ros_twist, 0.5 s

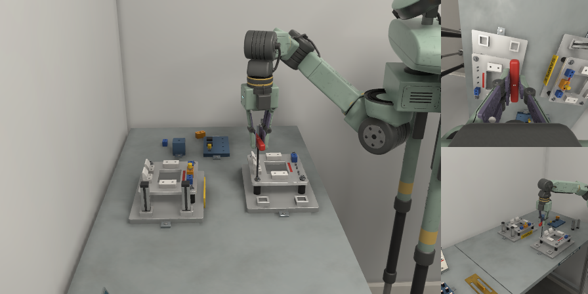R 573 172 167, 0 0 -100, 95 31 0, 14. Base. Camera 527 1350 669, 11 -91 -40, -99 -12 -1

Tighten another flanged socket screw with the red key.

twist: {linear: {x: 0.000, y: -0.001, z: 0.016}, angular: {x: 0.00, y: 0.00, z: 0.65}}
gripper: {position: 0.000}
cmd_vel: {linear: {x: 0.000, y: 0.000}, angular: {z: 0.000}}
